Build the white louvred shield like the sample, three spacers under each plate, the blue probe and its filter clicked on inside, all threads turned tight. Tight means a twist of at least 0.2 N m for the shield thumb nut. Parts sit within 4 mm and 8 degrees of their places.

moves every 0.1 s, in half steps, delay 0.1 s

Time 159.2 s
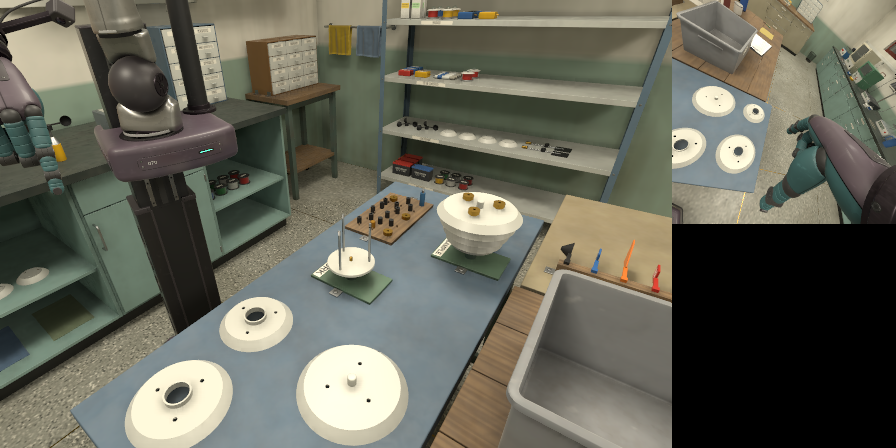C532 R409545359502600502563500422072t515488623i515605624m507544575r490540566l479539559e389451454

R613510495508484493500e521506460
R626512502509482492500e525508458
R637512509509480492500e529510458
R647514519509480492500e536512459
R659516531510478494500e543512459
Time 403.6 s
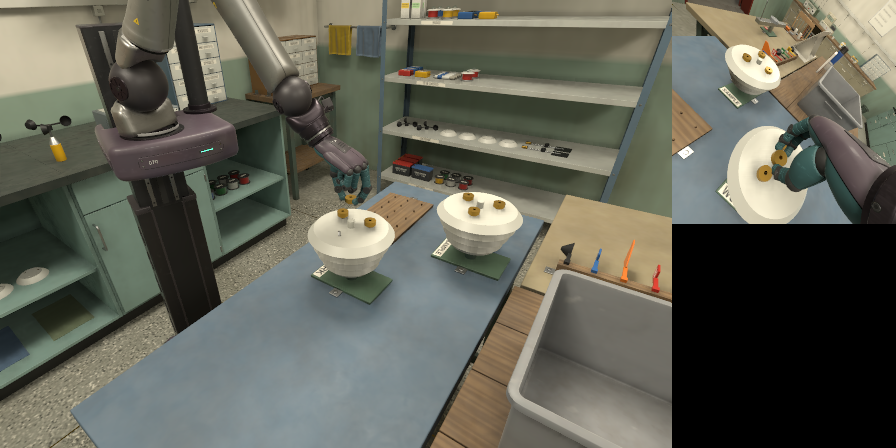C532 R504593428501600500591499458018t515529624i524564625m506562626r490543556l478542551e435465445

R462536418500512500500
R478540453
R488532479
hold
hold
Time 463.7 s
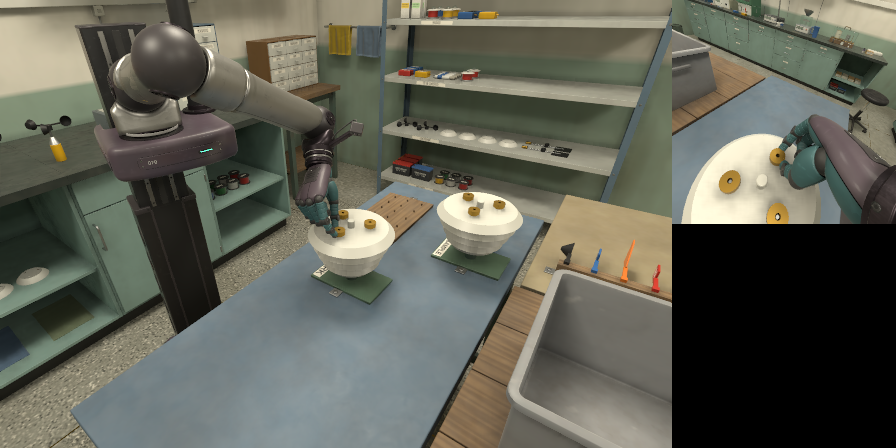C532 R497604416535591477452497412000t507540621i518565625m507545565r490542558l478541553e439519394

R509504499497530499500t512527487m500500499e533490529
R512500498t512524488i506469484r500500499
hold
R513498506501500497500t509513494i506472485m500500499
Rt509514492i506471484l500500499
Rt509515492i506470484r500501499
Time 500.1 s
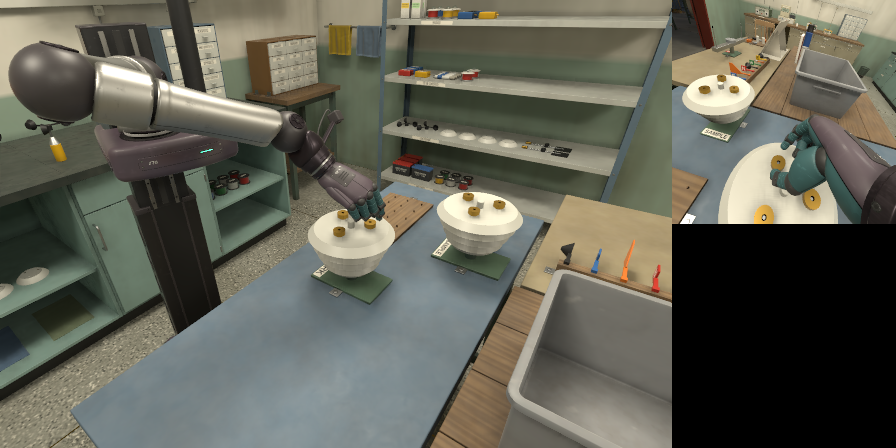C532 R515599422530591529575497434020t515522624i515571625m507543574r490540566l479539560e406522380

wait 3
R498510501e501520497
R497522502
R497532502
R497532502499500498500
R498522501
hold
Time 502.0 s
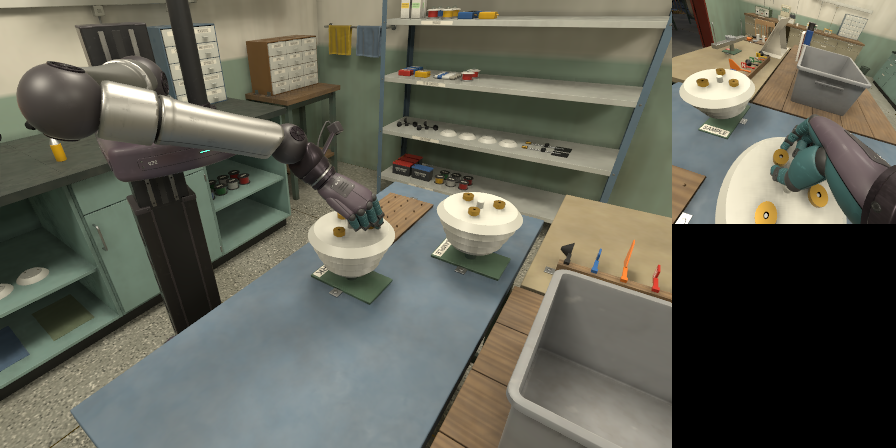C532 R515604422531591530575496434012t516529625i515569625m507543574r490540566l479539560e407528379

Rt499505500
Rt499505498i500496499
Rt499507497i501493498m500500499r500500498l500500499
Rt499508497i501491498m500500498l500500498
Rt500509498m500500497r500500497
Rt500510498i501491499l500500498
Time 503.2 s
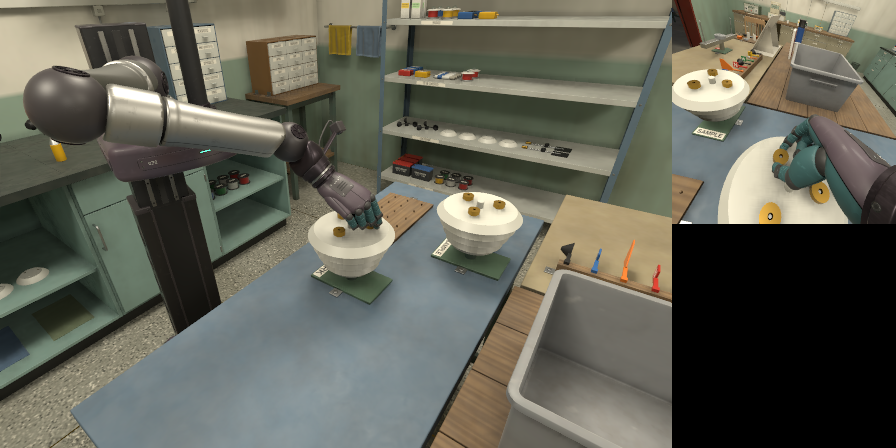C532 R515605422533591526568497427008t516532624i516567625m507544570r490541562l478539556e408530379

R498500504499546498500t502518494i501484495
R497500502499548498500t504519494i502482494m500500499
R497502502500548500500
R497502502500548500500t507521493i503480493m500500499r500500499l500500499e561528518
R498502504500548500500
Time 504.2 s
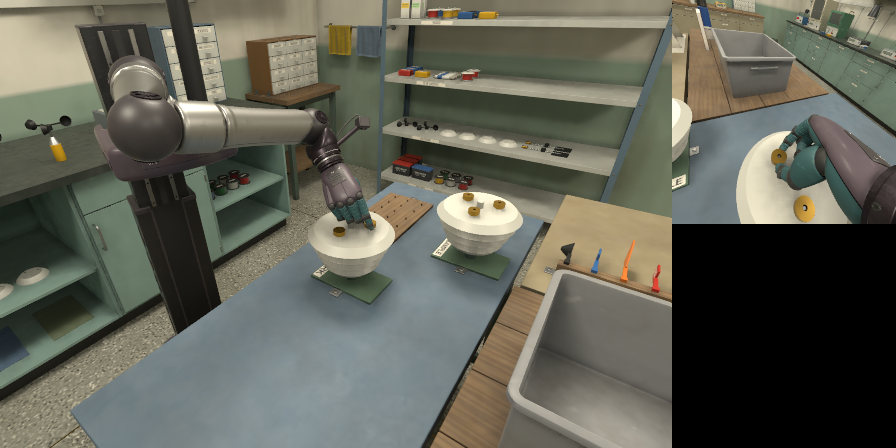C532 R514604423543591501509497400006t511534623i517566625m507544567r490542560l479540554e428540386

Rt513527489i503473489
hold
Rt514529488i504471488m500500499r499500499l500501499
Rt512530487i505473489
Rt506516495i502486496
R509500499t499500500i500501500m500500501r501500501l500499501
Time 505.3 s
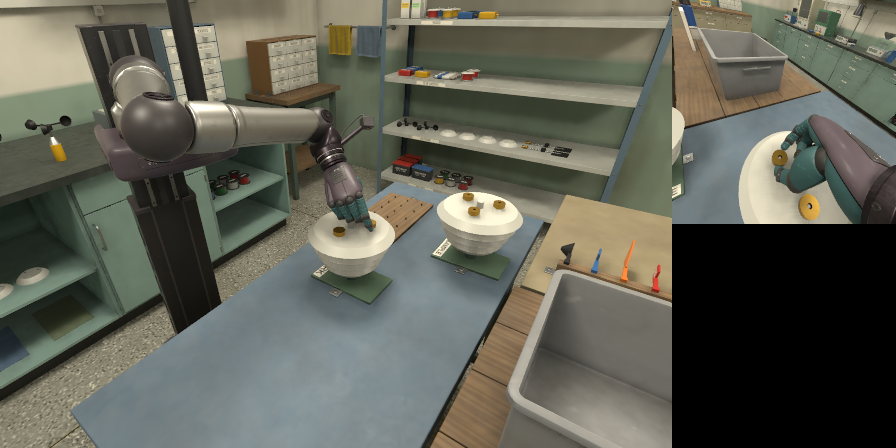C532 R515604422542591498504496400015t512527623i515571625m507544568r491542560l478540554e432540387

R497480502t504493501r500498503l500500503
R497472502t501498500i500498500r500500502
R496468500t499502500m500500502r500500502l500500502
R496474500
Rr500500502
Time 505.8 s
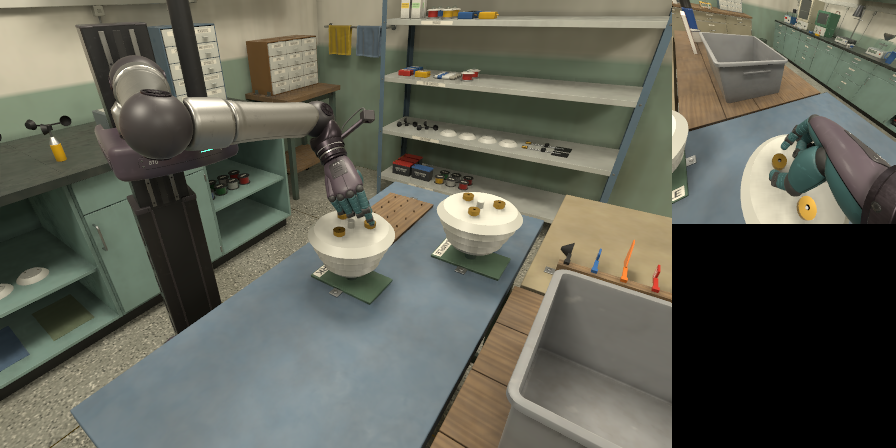C532 R515600423543590498504496400020t515522624i515571625m506543574r490540565l478540558e432538387

Rr500500501l501499501
R498496501
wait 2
R497490499500496500500
R497482499500490500500
R496478498500480500500
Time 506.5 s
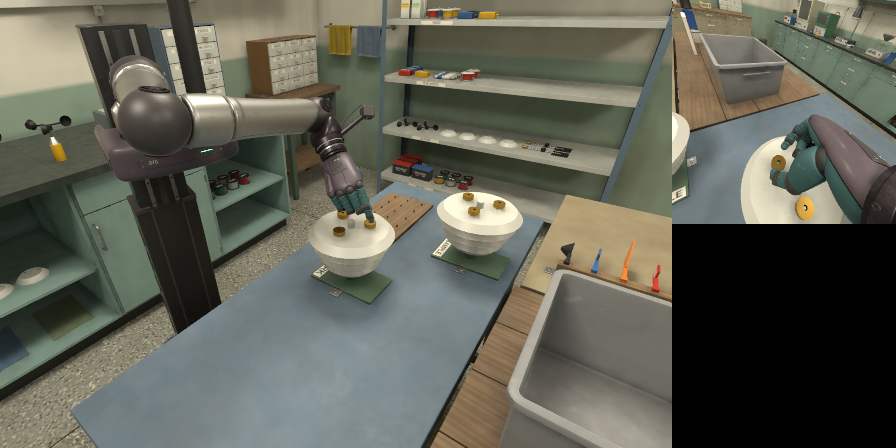C532 R515599423542591498504496400019t515523624i515571625m506543574r490540566l479539559e431538387

R496480498500470500500e456488479
R498488497502460499500e441488474
R498494497502454499500e434488473
R498498497500452500500
R498506497500452500500
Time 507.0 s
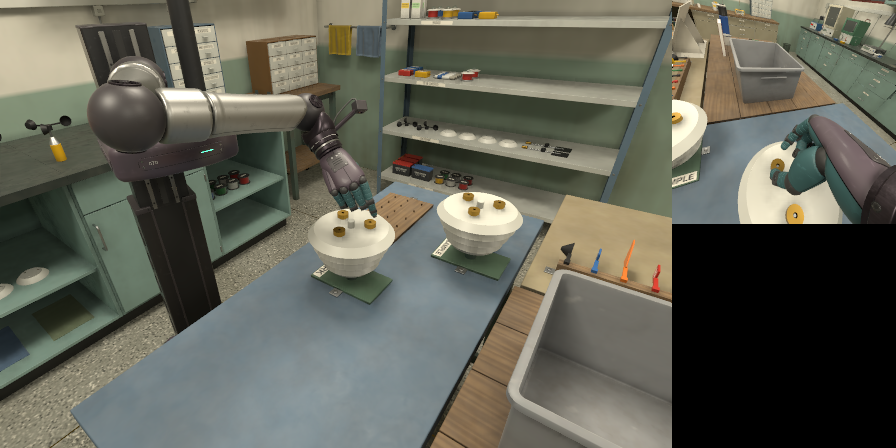C532 R515595422542590508526496404019t515523624i515571625m506543574r490540566l479539559e422534383

R498508497500456500500e442500483
R498510497499462498500e447504484
R496512498499474498500
R497512499499484498500
R498510501
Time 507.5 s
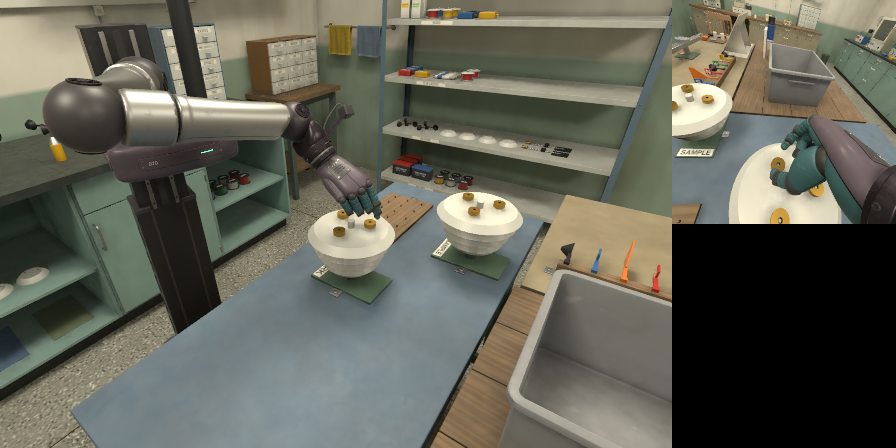C532 R515597422538591519554496416019t515523624i515571625m506543574r490540566l479539559e411533380

hold
hold
hold
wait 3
R497510502503500501500
R497522502
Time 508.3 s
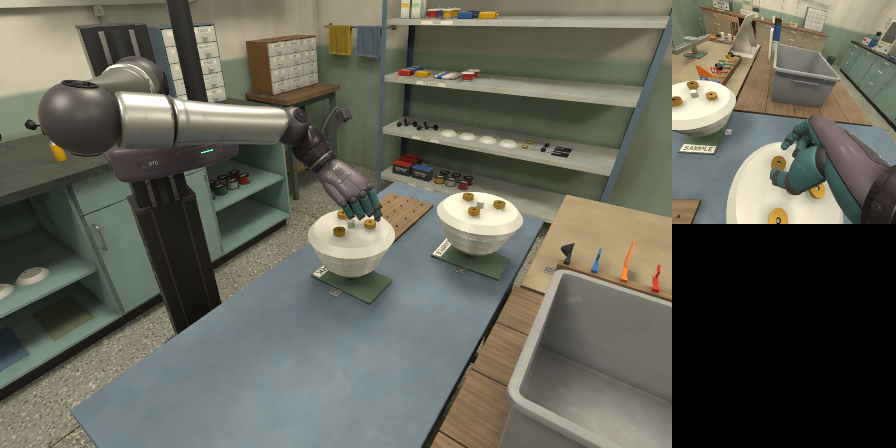C532 R515599422537591521556496417019t515523624i515571625m506543574r490540566l479539559e410534379

R496532500
R497532502
R497522502
hold
hold
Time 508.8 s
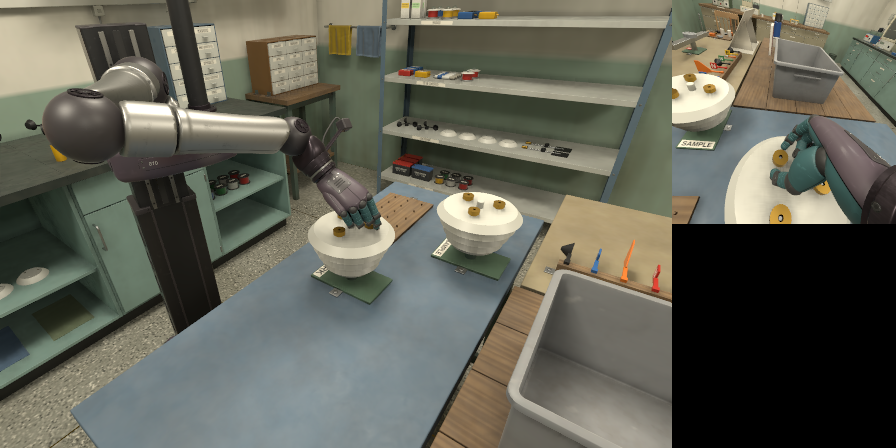C532 R515604422537590522556497417019t515523624i515571625m506543574r490540566l479539559e411537379

Rt500505500i500495500
hold
Ri500495500
Rt499504500i500501500
Rt499504500i500501500
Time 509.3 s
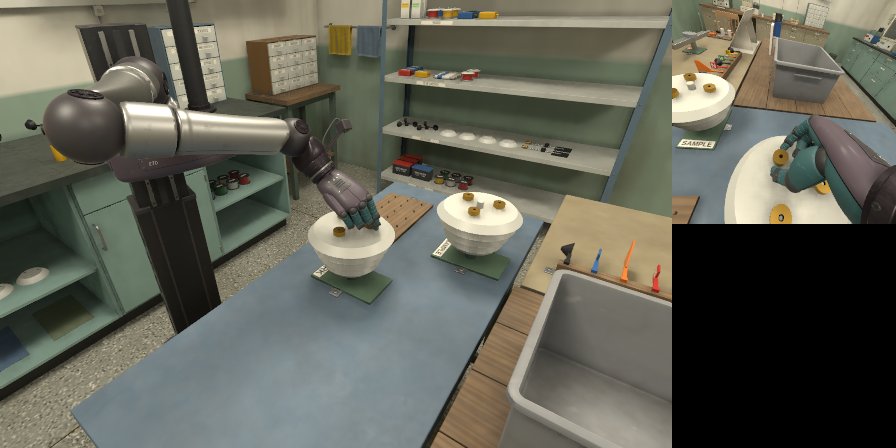C532 R515604422537590522556497417014t516527624i515568626m506543574r490540566l479539559e411537379

Rt499505500
Rt499505500
Rt499505500
Rt500507498i501492498
Rt501522492i503477493m500500498r500500498l500500498
Rt503535483i506464484m500500497r500500497
Rt503536482i506464484m500500497r500500497l501500497
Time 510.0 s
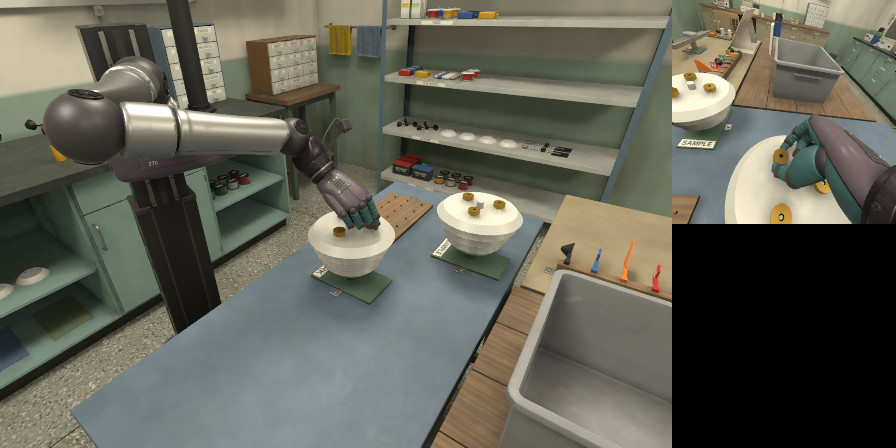C532 R515605422537590522556497417007t516533624i515567625m506544572r490540564l479539558e411537379

Rt504537481i506464482m500500497r500500497
Rt505538480i507462481m500500497r500500497l501501498
R497500499500502500500i506462481m500500497r500500497l500500498
R497500499500514500500m500500497r500500497l500500498
R498500501500530500500e533520509
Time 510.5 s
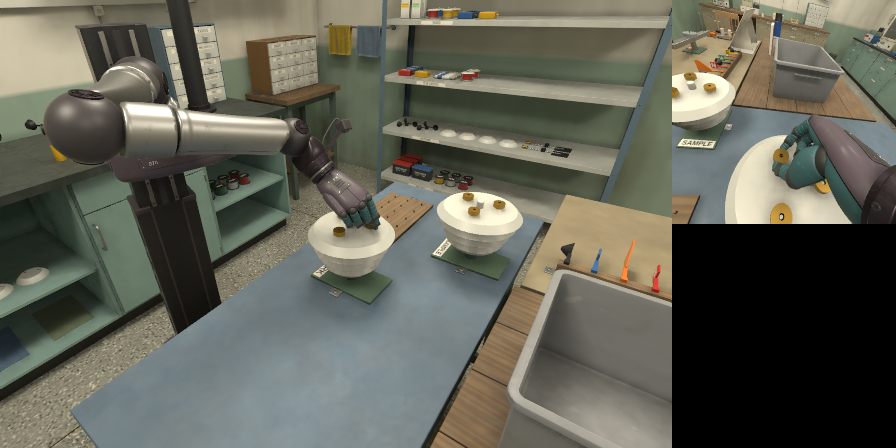C532 R514605422537590522556497417007t516533624i516567625m506544568r490540560l479540555e411537379

R498500504499540498500m500500497r500501497l500501498
R498500504499546498500
R497500502500548500500m500500497l500501498
R497502502498548501500t509536481m500501498r499501499e562528524
R497502502498548501500
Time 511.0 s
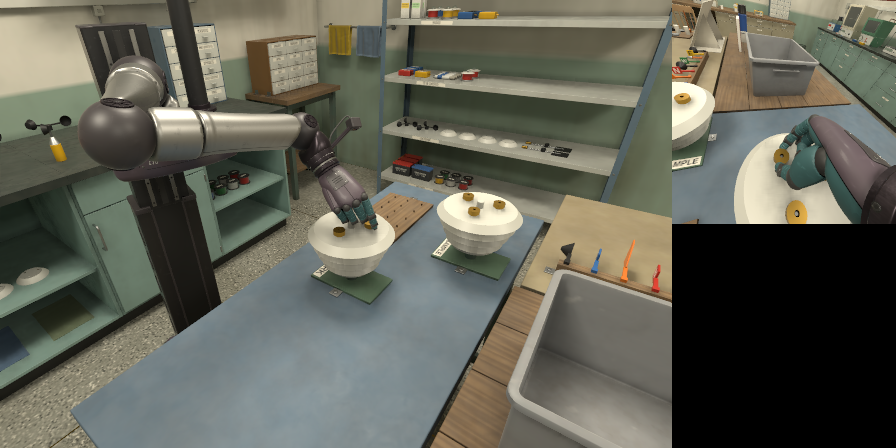C532 R515604423542590511531498405006t511534623i517567625m506544564r491541557l479541552e419541382

R497502502498548501500
R497502502498548501500t512536481r500502499l500501499
R496502500497548499500
R497502502499548498500e558510533
R501502502499546498500e559494535
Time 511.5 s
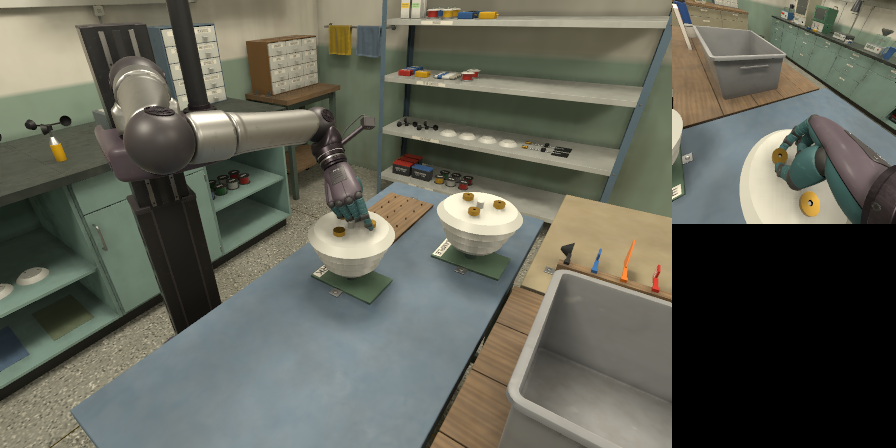C532 R514604423542591497498497400006t512534623i516566625m506545563r490543556l478542551e431545387

R501502502500534500500
R498502501498520501500
R497502499t514536481
hold
hold
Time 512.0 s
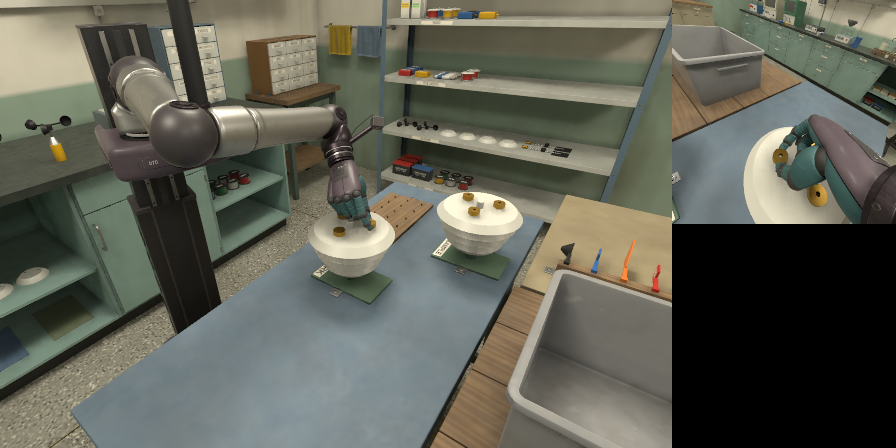C532 R515604423541591489481497402006t511534623i517567625m506545563r490543556l478542550e439545392

Rt508520493i502479493e503492501
R499500498t499500500i500499500e505480501
R499498498t500498500i500502500e505476501
Rt500496500i500504500e509472504
R497498499t502491500i499506500m500499503r500499502l500499501e507474505
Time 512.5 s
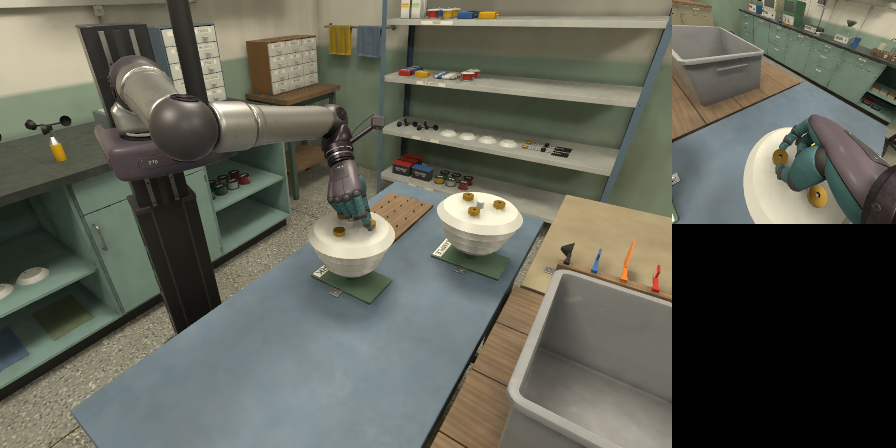C532 R515604423541591489480497402010t510532623i517569626m506545563r490543556l478542550e440542392

R498496501t504490501m500500506r500500504l501498505
R498486501t505490502i498499500m500500506r500499505l500499504
R497478502t503496501m500500506r500497505l501498504e505458504
R496470500t501500500m500499505r500497504l500499504e502444503
R497468502t500502500r500498503l501499504e502446503
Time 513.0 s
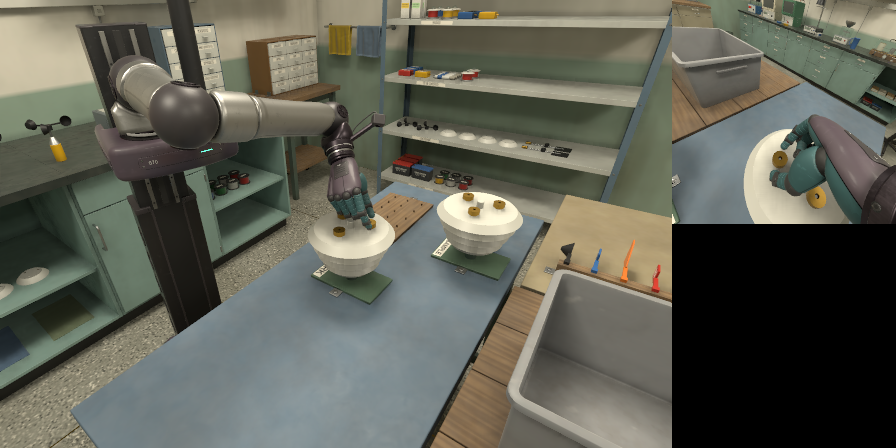C532 R515602423541590488480497402022t515521624i515571626m506544571r490540562l479539556e440537392

R497478502m500500502r500500502e503468505
Rr500500502
Rl500500501
Rm500500501r500501501
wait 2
R497490499500496500500
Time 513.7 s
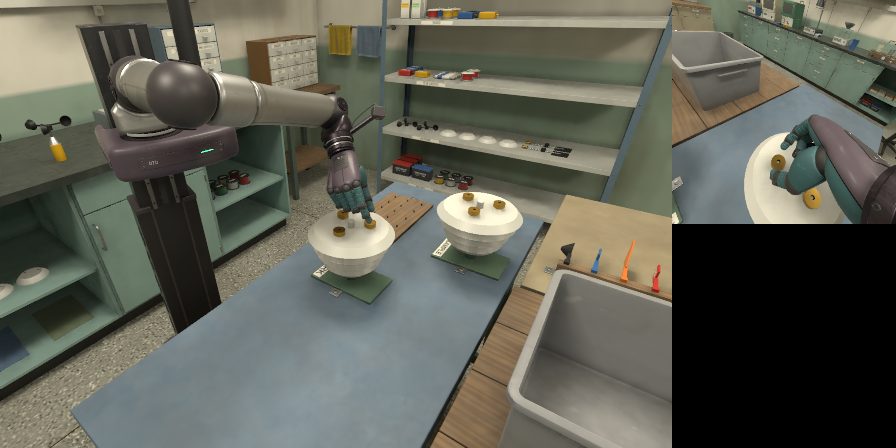C532 R515599423541591488480497402019t515522624i515571626m506543574r490540566l479539560e441530393

R497484499500492500500
R496480498500482500500
R496482498500472500500
R496486498500462500500
R496490498499456498500
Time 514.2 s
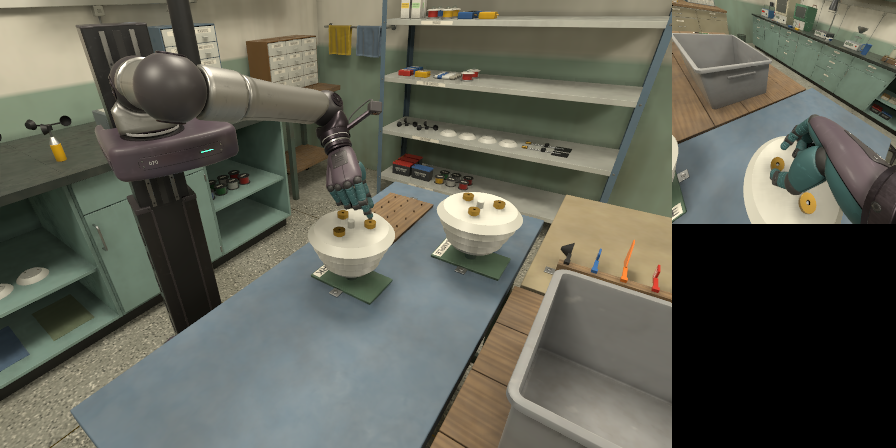C532 R515596423542591494494496400019t515522624i515571626m507543574r490540566l479539560e436526391

R496494498500454500500e441484469
R498496497502452499500
R498498497502452499500
R497498495499452498500
R496502498499452498500
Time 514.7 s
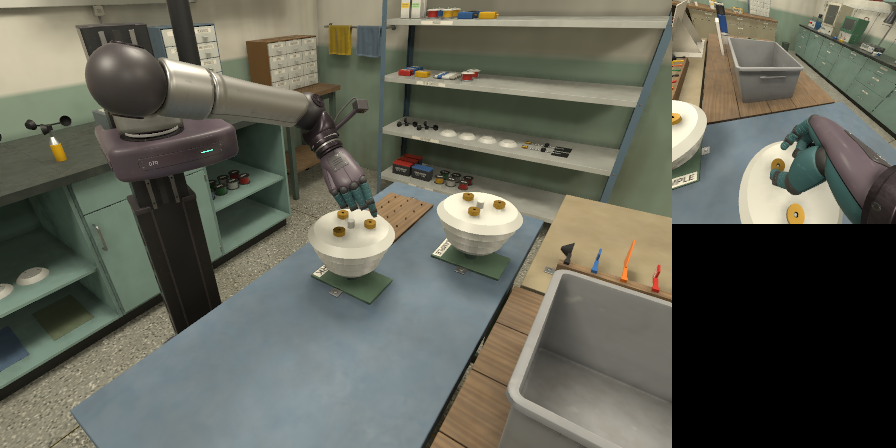C532 R515595422542591508525497403019t515523624i515571626m507543574r490541566l479539560e426523386

R498502497500454500500e439496478
R498506497500454500500
R498506497500456500500
R498508497500460500500
R498506497502468499500
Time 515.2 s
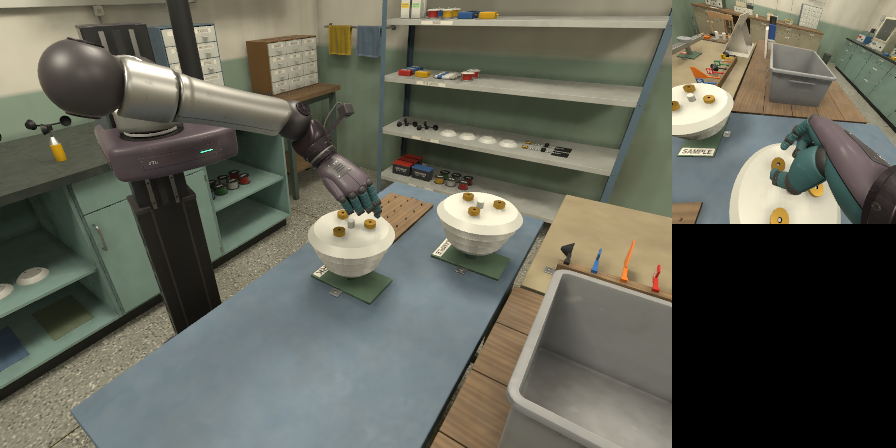C532 R515597422537591521556497417019t515523624i515571626m507543574r490541566l479539560e414522382

R499508498502478499500
R497510499
R497508502500494500500
hold
R498500501
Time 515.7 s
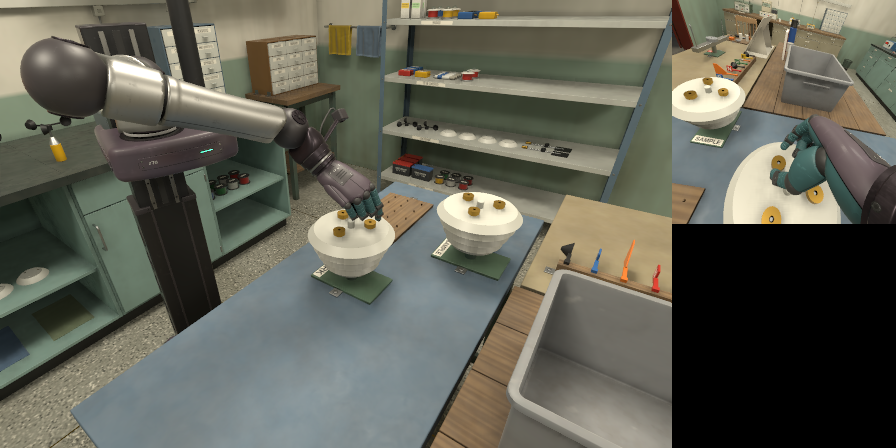C532 R515599422534590526566497425019t515523624i515571626m507543574r490541566l479539560e410521381

hold
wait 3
R497510502
R497522502499500498500
R497532502
R497532499e501534495
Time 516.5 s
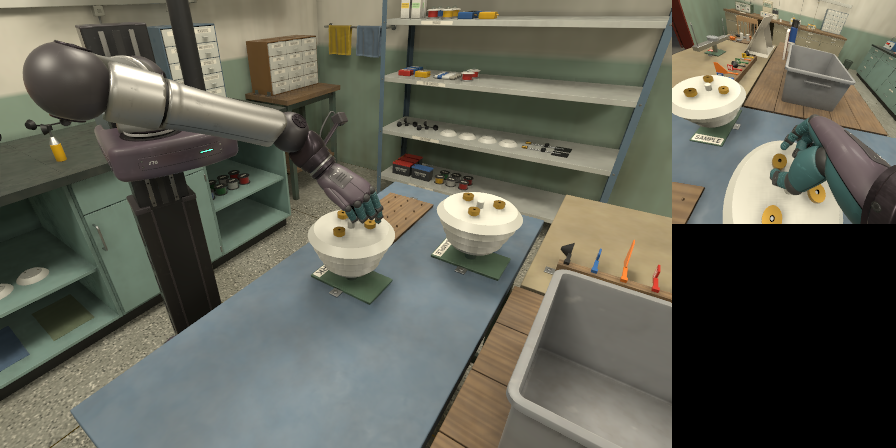C532 R515602422534590526566497425019t515523624i515571626m507543574r490541566l479539560e410523380

R497522499
hold
hold
R498502501t500505500i500494500
Rt499505500
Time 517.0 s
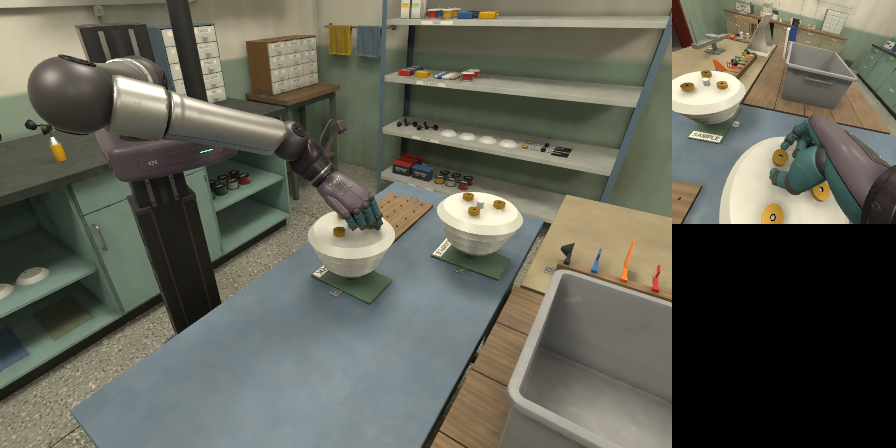C532 R515604422534590526566496425019t516523624i515570626m507543574r490541566l479539560e410526380

Rt499505500i500494500
Rt499505500i500499500
Rt499505500
Rt499505500i500500499
Rt499505499i500499499
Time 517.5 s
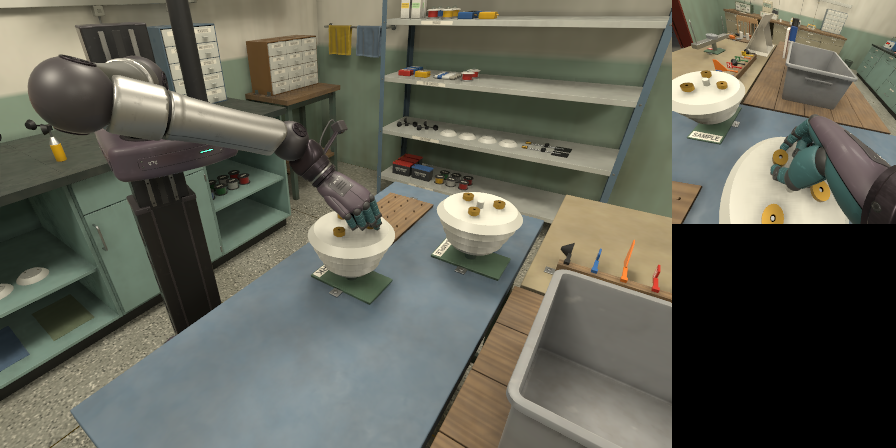C532 R515604422534590526566497425011t517530625i515568626m507543574r490541566l479539560e410526380

Rt498506499
Rt499509498i501490498
Rt500512496i502486496m500500498r500500498l500501498
Rt500513496i502485496m500500497r500500497
Rt500514495i502485496m500500497r500500497l501500497
R498500501500502500500t499515495i502485496m500500497r500500498l501500498
R497500502500516500500t500516495i503484496m500500497r500501498
R498500504500530500500t500517495i503483495l500501499
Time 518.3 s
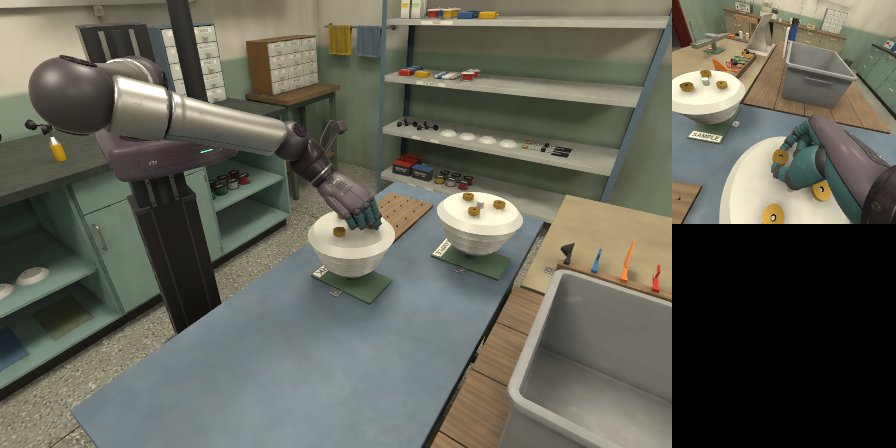C532 R515605422534590526566497425009t517531624i515566625m507544570r490541562l479539556e410527380

R498500504500540500500t500518494i503482494l500501499
R499500505499544498500t500519494i502481494m500500499r500500499e547524510
R496500505499546498500t502520493i502480493l500500499
R496502505500548500500t504521493i503479493m500500499r500500499
R498502504498548501500t506522492i504477492l500500499e559524519
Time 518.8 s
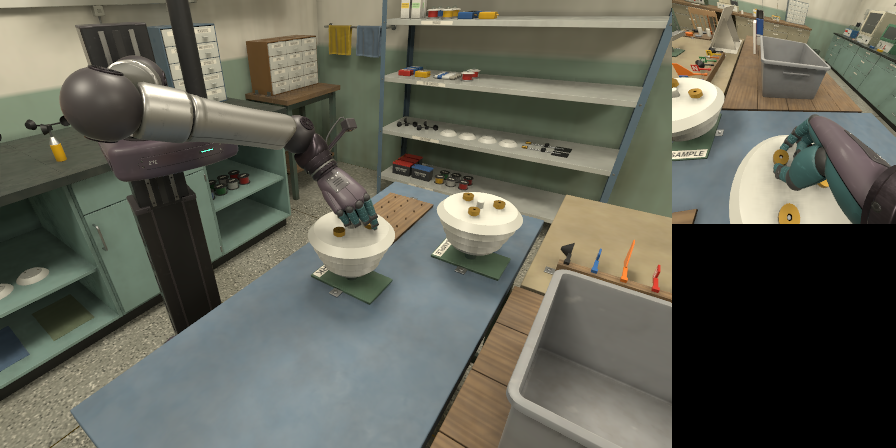C532 R515604422541590514539497408008t513532624i515566625m507544568r490541561l479540555e420531382

R498502504498548501500
R498502504498548501500t507524492i503475491m500500499r499501499
R498502504500548500500t509524491i503474490l500500499
R498504504500548500500t511525490i503473489m500501499
R499504505499546498500t512526490i503472488m500501499r500500499e555530528
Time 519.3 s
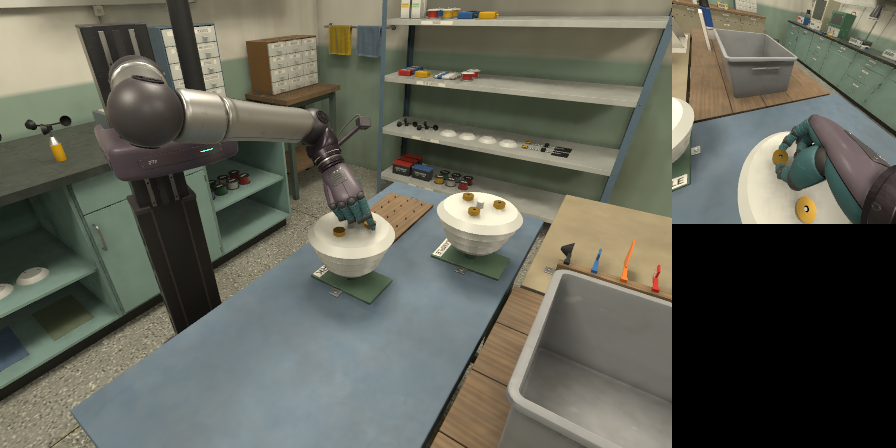C532 R514604423542591501510497401007t511533623i518566626m507544567r490542559l478540554e430534386

R502502503497532499500t511527490i502471488
Rt512528489m500500499r500500499
Rt513528488i504470487l501501499
Rt514529487i503468485m500500499
hold
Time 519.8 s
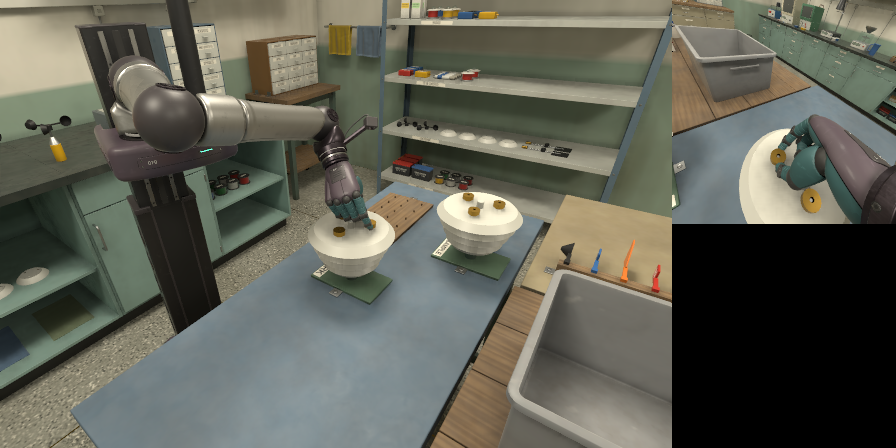C532 R514604423542591494493496400006t511534623i519566626m507544566r490542558l479541553e436538390

Rt515531486i504467485m500500499r500501499
Rt508516494i502482494r500500499
Rt498500500i502501501m500500501r500499500
R509498499t498498500i502503501m500500501r500500501
Rt499496500i502505500
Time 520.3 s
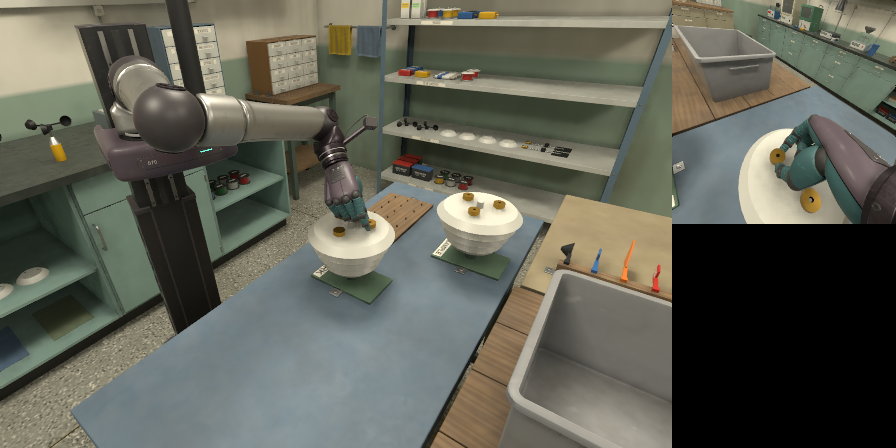C532 R514604423542591493492496400008t510533623i516567626m507544565r490542558l479541552e436538390

R504498500t502491501i501505500m500500502r500500502l500499502
Rt506489502i500505500m500499505r500499504l500499504
R501492502t507489502i499501500m500500506r500499504
R497482502t505492501i498499500m499500505r500499504l500500503
R497472502t502497500m499500504r500499503
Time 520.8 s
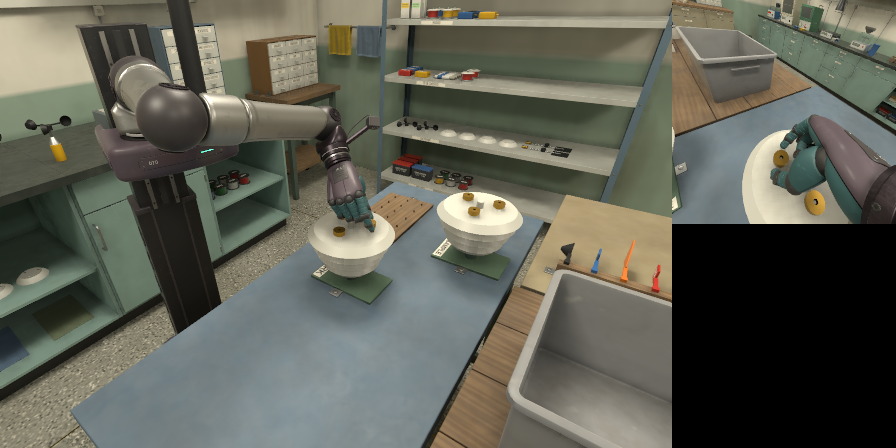C532 R515604423542590493492496400021t515522625i516572626m507544571r490541563l478540556e437538390

R496468500t499502500r500500502l500500502
R496474500r500500502
R496482500
Rl501499501
R498496501
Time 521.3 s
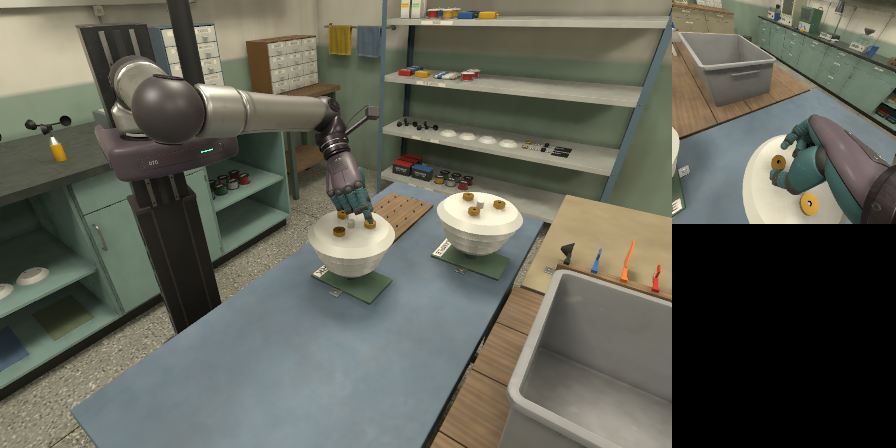C532 R515599423542590493492496400020t515522625i515572626m506543574r490540566l478540559e436534390

hold
hold
R497486499
R496470500
R486440503e489456497
R472418511e484422500
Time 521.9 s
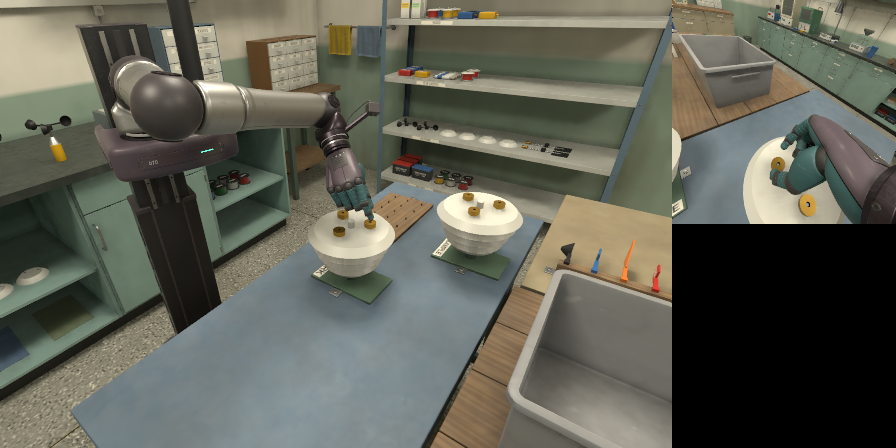C532 R515595423542590493492496400020t515522625i515572626m506543574r490540566l479539559e436532390

R447404521e477386508
R424406532t500495500i500505500e464360514
R411414537t500483500i500517500e458358524
R410426536t500472500i500527500e455376526
R426446528t500472498i500527497e463414519
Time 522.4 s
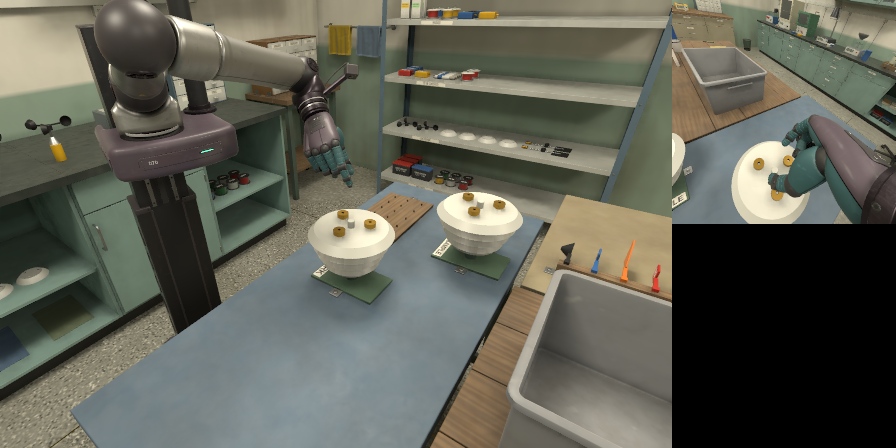C532 R502577428543590493492496400037t515512625i515583626m506544574r490540566l479539559e431511392

R447464521i500516497e471438517
R472482511t500492498i500507498e484464512
R487490505
hold
hold
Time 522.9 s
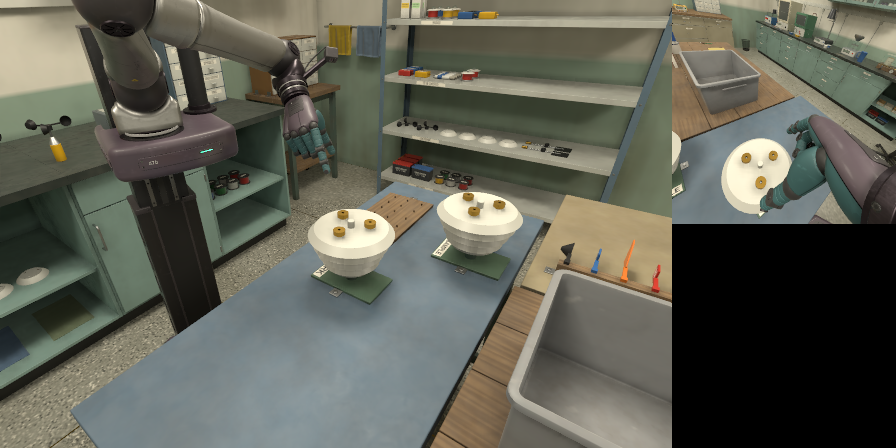C532 R494571431542590493492496400072t515488623i515606624m506544574r490540566l479539559e425497395

hold
hold
hold
hold
hold
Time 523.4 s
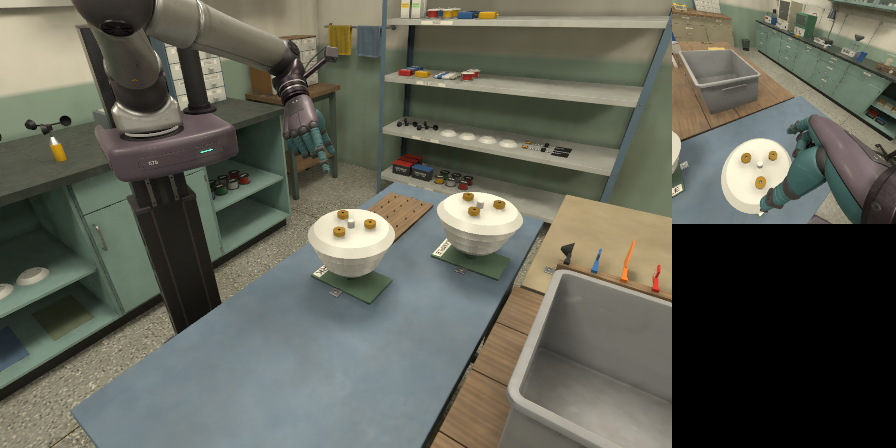C532 R494571431542590493492496400072t515488623i515606624m506544574r490540566l479539559e425497395

hold
hold
hold
hold
hold
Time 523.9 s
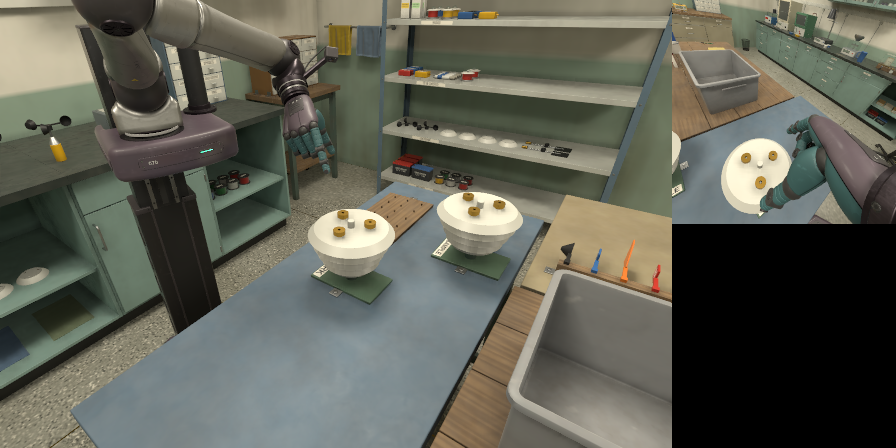C532 R494571431542590493492496400072t515488623i515606624m506544574r490540566l479539559e425497395

done
